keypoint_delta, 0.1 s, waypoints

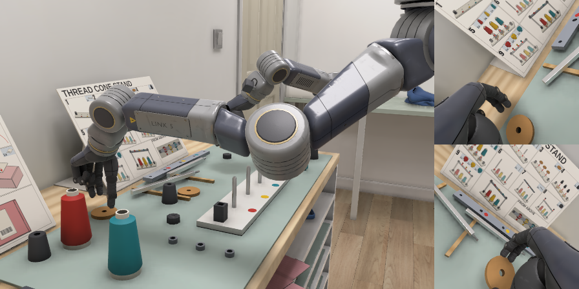R 31 274 1092, -1 100 1, -90 -1 43, 47, tips 15 12 124, 23 73 125, 6 73 125, -10 41 58, -22 41 52. L -241 324 814, -1 100 1, 63 1 -78, 60, tips 15 -9 124, 24 -85 126, 7 -85 125, -10 -40 66, -21 -39 59. Base. Camera 372, 0 25 97, 100 0 0

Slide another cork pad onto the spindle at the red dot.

R551476422493499514514501485t500509499i500496500m500497499r499503498l501500501 L500500500496501504503501498t500500500i500499500m500500500r500501499l500500499 B501500500
